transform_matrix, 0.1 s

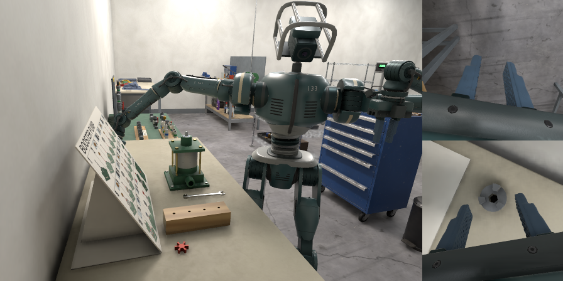R 235 -790 52, 47 -18 -87, -37 -93 0, 58. L 310 270 302, -1 0 -100, -29 96 0, 31. Base. Camera 1232 -86 523, -93 -20 -29, -23 97 4
right matrix: 0.806 -0.365 0.467 0.235 -0.316 -0.931 -0.184 -0.790 0.502 0.001 -0.865 0.052; gripper: 0.058
left matrix: -0.958 -0.286 -0.006 0.310 -0.286 0.958 -0.002 0.270 0.007 0.000 -1.000 0.302; gripper: 0.031
base: 0.000 0.000 0.000

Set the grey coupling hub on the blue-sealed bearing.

right matrix: 0.805 -0.366 0.466 0.244 -0.315 -0.931 -0.186 -0.793 0.502 0.003 -0.865 0.039
left matrix: -0.958 -0.286 -0.006 0.310 -0.286 0.958 -0.002 0.271 0.006 0.000 -1.000 0.302
